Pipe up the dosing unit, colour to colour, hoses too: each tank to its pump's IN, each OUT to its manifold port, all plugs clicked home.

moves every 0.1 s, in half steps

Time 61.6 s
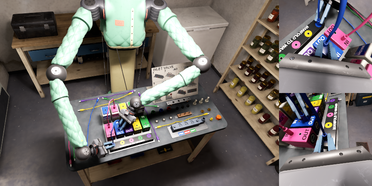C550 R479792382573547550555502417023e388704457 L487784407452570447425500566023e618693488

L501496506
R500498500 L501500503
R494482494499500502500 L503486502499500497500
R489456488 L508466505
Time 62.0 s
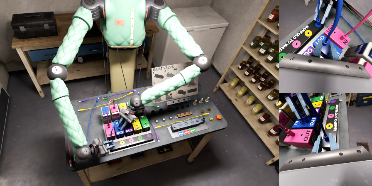C550 R479791382572547550556503417023e389704457 L488783407453570447425500566023e618692488

R479422484 L513436516e511454495
R474400485 L518414524e520438499
R471390486 L520402525e523428501
R476386486500500500503 L518400524500500500503e522424503
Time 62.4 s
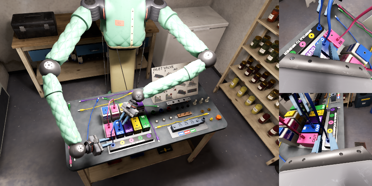C550 R474773378572548550555502417023e380694456 L491768410453570446425501566023e623681489

R481386490499498502500 L510400521e516426501
R484388495499496502500 L501402520503498499500e505428496
R479388498497490505500 L490400527507496497500e489424488
R476394503492484512500 L480404535510494492500
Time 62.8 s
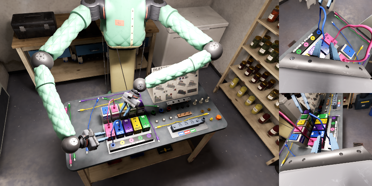C550 R470751377570550551558502418026e374680456 L491748415455572447424500565026e627666490

R472398503486480517500 L471410543516490487500
R468414505481476521500 L468426553520488484500e445416466
R466430504481474521500e529442485 L465436553521490483500
R467440502480474523500e532444485 L465448553524490482500
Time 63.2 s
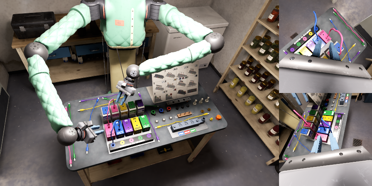C550 R463734377554564554570502428026e372665455 L485732424466582453420500559026e619648485

R471448500478476522500e531446489 L466456552524488482500
R473462504476476522500 L466468555525488483500
R473468504475476520500 L466470552524490485500
R474468502473476518500 L464472551524490485500
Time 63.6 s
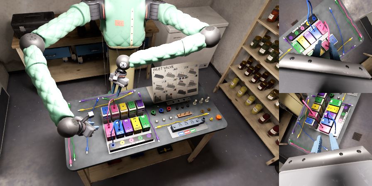C550 R457725377534580550581502441026e371652456 L478725434479592466415500553026e607637479

R473478504473476518500 L464480551524490485500
R474480502472476517500 L464484551526490486500
R476484501471478515500 L464486551526490486500e434492473
R477488502471478515500 L465488549526490486500e435496474
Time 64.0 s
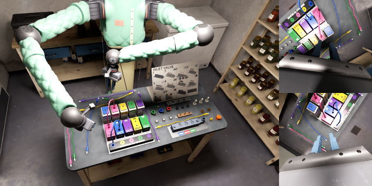C550 R451721376517591537589502455026e368643458 L470722444491598482412500547026e594632475

R479492503470478513500 L464494548528488487500e435506474
R479498503471476512500 L464500548528488487500
R480502501469476511500 L463502550527490489500
R481504500469478511500 L463504550527490489500
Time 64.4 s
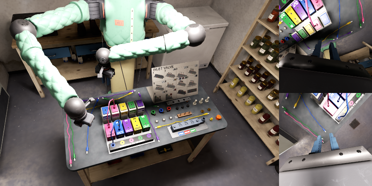C550 R447721376505598519595501470026e364637461 L462722453501600501408501540026e582632470

R482508502468480508500 L464510548528490490500
R482512502467478507500e485496509 L464514548528490490500
R483516501468478505500e485498509 L465520546528490490500
R484520502468478505500 L462522547528490490500
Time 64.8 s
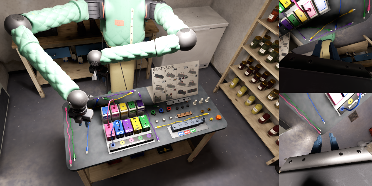C550 R443725376498600496599501484026e357634466 L454725462508597521406500533026e571637466

R484526502467480502500 L464526543528492490500
R486532503466480501500 L463532545530492491500
R487536501466480501500 L464538543529490493500
R489544502466480501500 L464544543529490493500
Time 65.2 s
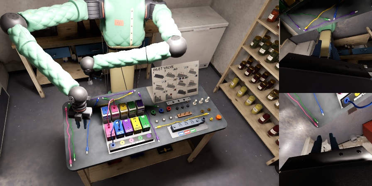C550 R439731376499596473600501498026e350635470 L446732471512590541404500527026e561648463

R491554503465482499500 L466554540530492494500
R492564502466482497500 L468566538532492492500
R493582503467486495500e486558500 L475582531529494493500
R496594502469490496500 L479594525526496493500
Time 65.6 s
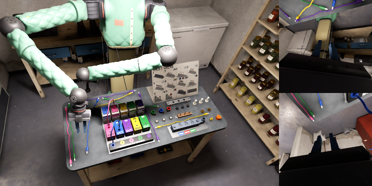C550 R437745375505587451599500511026e343643473 L439745478514578560402501522026e551665462

R498602503476494496500 L491604513521496497500
R499606504484496499500 L497606508514498497500
R502606504 L503608502
R504610505e534574474 L502610504502500501500e475550510
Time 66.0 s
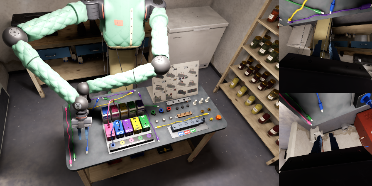C550 R436767375508580441599500514026e343658472 L437767480515571569402501520026e546683463

R502602504e535568475 L503604502e468568512
R501594503e533562479 L502592501
R501572503498500499500e532552480 L502574504
R501556503e526546486 L502556501
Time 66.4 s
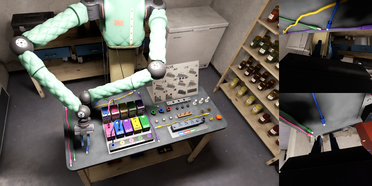C550 R436787375508580441599500514026e348669468 L438787480514570570402500520026e542694465

R501532503 L501534503
R502520504 L501520503
R502508504 L501510503
L502502501
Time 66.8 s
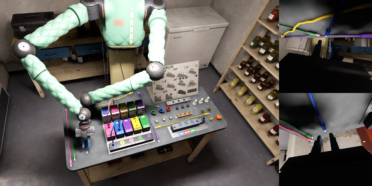C550 R437793376508580440599500514026e349673468 L437793480514571569402500520026e541697466

R502498501
hold
hold
hold
R501510503 L502512504
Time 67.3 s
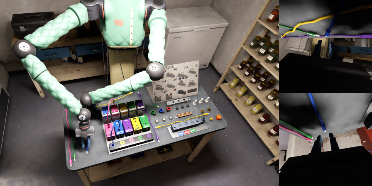C550 R437793375508580440599500514026e349673468 L438793480514571569402500520026e541697466

R501524503 L502526504
R502534504 L502534504
R502530504 L502530501
R502528504 L502526501
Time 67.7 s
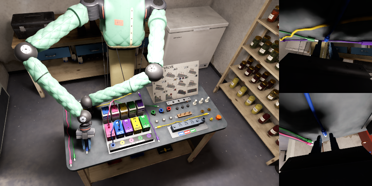C550 R437799375508580441599500514026e350678468 L438799480514571569402500520026e539701468

R501518503 L501520503
R501512503 L501512503
R501504503 L502506501
hold
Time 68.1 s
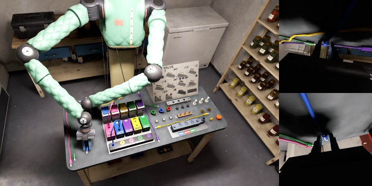C550 R436803375508580440599500514026e351680467 L437803480514571569402500520026e538703468

hold
R502496501500500500474 L503498502498500499474
hold
hold
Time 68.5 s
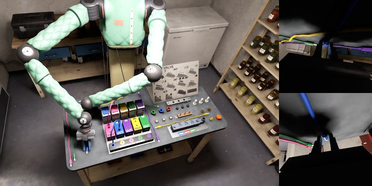C550 R437803375509580440599500514015e351680467 L437803480515571569402500520014e538703468

hold
R502496504
hold
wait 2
R501472506 L502472501
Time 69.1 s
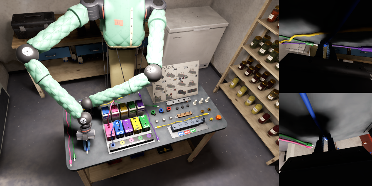C550 R437803375509580440599500514013e351680467 L438803480515571569402500520013e538703468

R501444506e502470494 L500444500
R502410508e492444497 L501412496
R501392513503500502500 L501392496497500501500
R501382510511502502500 L502382497492500502500
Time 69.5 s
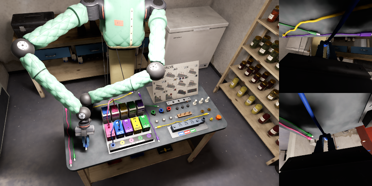C550 R436791376509580440599500514013e347669469 L438791479515571569402501520013e542694465

R500382507518502502500e489446505 L504382501485502505500
R491390506524506504500 L520392499478504505500
R483398508531510504500 L537396495471506507500
R476408511534516503500 L553410492468508508500
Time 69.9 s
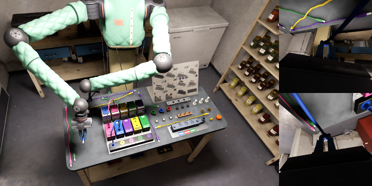C550 R435765377505589454600500510013e344655471 L441765478513582556403500523013e551673462

R473422516535520501500 L562424486468508508500
R472436525533524500500 L566436479470510509500
R470442531533526500500 L569442471470512509500
R471450536532526499500 L568450466470512509500
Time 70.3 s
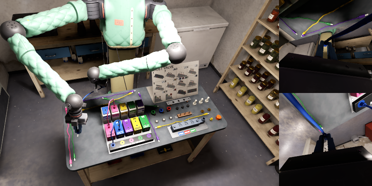C550 R429752382499597475600500494013e342647473 L454752473511593536404500530013e566655463

R474454540533526498500 L566454462470512509500
R478460545532526495500 L564460461470512509500
R482462546530526494500 L561464459472512510500
R485468548529526493500 L559468455473514511500
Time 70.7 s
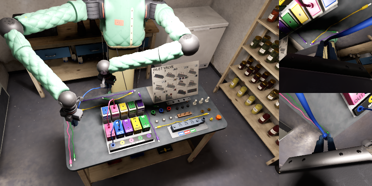C550 R423744390500600498597500476013e339645476 L467744465506599515407500538013e581643468

R490472548527526492500 L554472454473514511500
R495474552528528490500e495506504 L552476450472514513500e560482525
R498476554527528489500 L547476450472512513500e562486526
R504478555527528489500 L543478449474512514500e557494526
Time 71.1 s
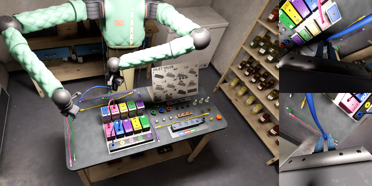C550 R422739400508598516590500457013e334645480 L477739454498600496411500546013e595638474

R507480555526528486500 L537482450477514513500
R511484555524530485500 L535486447476514515500
R516488556523530484500 L530488448476514515500
R523490556523528484500 L526490450476514515500
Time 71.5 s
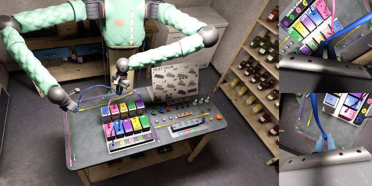C550 R424736411523593529580500439013e329648485 L484736443487597480416500555013e607638479

R527492554522530481500 L521492449477514516500e543526519
R532496553520530480500 L519496450477514516500e535530516
R536498550518530480500 L515500452480514516500e532532514
R540500548516530479500 L510504456480514516500e530538513
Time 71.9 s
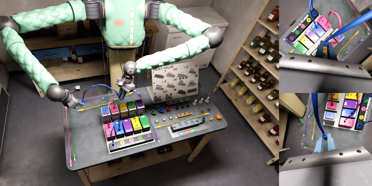C550 R430736421541584536565500424013e323652490 L488736432474591467422500563013e616642484

R544500546514532478500 L505502456479514517500e528542511
R548504544513532480500 L502506461481514518500e521544509
R553502540512532479500e492524509 L501508462483516518500
R555506536512532479500 L499514466483516518500
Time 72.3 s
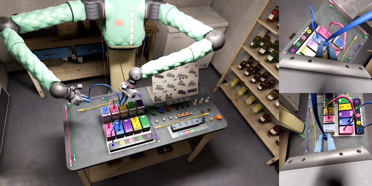C550 R439737429560573532546500411013e318657495 L488738423460582460429500571013e622649487

R560508532509534479500 L494516470483516518500
R565516528508536481500 L493526474486516515500
R567520525504536483500 L490532479488516514500
R569532519500538488500e514520483 L489552483493518510500e481538485
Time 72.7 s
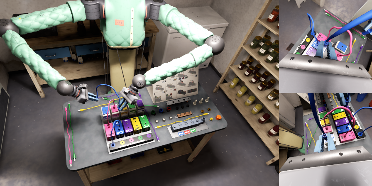C550 R452740435576563519524501403013e316662498 L486743417446573457438500579013e625659488

R565544514500534493500e524514470 L491570489496516507500e469534477
R545548508499524497500 L493576496499510502500
R520550506 L497576501500504500500
R505544503 L499570504
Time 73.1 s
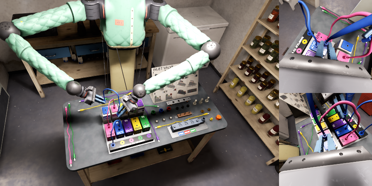C550 R461750436580560505506500400013e319664495 L485758415441571461445500583013e622667486

R501542503 L502568504e479554491
R501540503 L501564506e478546490
R501534503 L502556504e478540490
R502530504 L501548506e479536491
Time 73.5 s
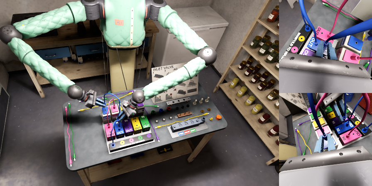C550 R461759436580560505506500400013e320669493 L485772415441571461445500583013e620678486

R503520502 L503532502e486520493
R502512504 L502518504
R502506504 L502510504
hold
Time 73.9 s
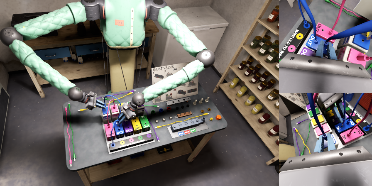C550 R461763436580560505506500400013e321671493 L485777415441571461445500583013e620682487

L501500503
hold
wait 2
R501504503499500497500 L499504504499500502500
R501510503501500496500 L499512504498500503500
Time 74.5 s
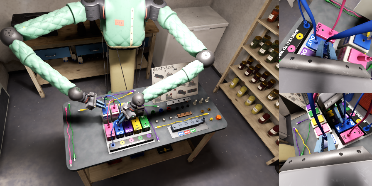C550 R461763436580560505506500400013e321672493 L485778415441571461445500583013e620683487

R501512503 L499514504
R502508501 L501510503
R503508502 L501506503
R502508504 L502510504
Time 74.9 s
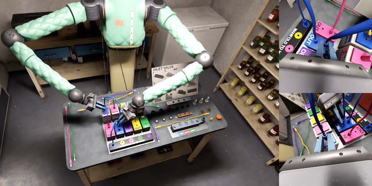C550 R461766436581558505506500400013e321675493 L484781415440570460445500583013e620687488

R502508504 L501510503
R501508503 L501510503
R502506504500500500500
hold
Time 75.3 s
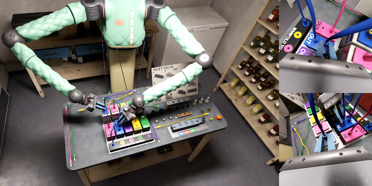C550 R461767436581558505506500400013e321676493 L484782415440569460445500583013e620689488

hold
R502510504 L501512503
R502516504 L501520503e480500487
R502520504 L501524503
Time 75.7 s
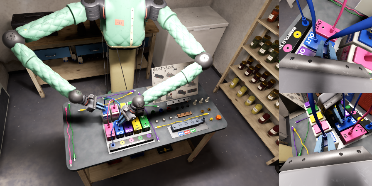C550 R461769436581558505506500400013e321677493 L484784415440569460445500583013e619689488

R502518504 L501520503
R502522504 L501526503
R502526504 L501530503
R502526504 L501534503
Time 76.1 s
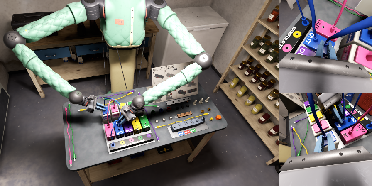C550 R461770436582557504506499400013e322679493 L485784415439568459445501583013e619691488

R502526504 L501536503
R502530504 L499532504
R502532504 L499534504
hold
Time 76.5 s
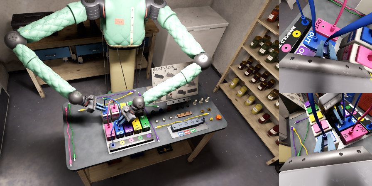C550 R461770436583556505506499400013e322681493 L484785415439568459445501583013e619692488

hold
R502518504 L501520503
R502506504e512482482 L501506503
R502498504e508474484 L501498503
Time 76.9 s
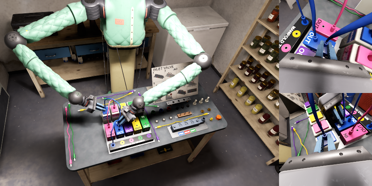C550 R461770436583556505506500400013e322680493 L484785415439568459445500583013e619691488

R502494504 L501494503
R502492504
hold
hold
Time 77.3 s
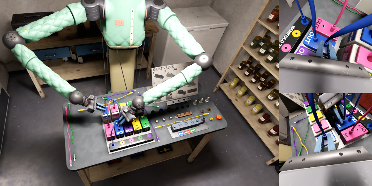C550 R461770436581558505506500400013e322677492 L484785415440570461445500583013e619690488

L501494506500500500500
hold
R501492503
hold
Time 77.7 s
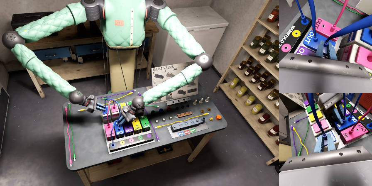C550 R461770436581558505506500400013e322676492 L484785415440570461445500583013e619690488

R501492503498500499510 L501494506499500502510
hold
hold
L503500507
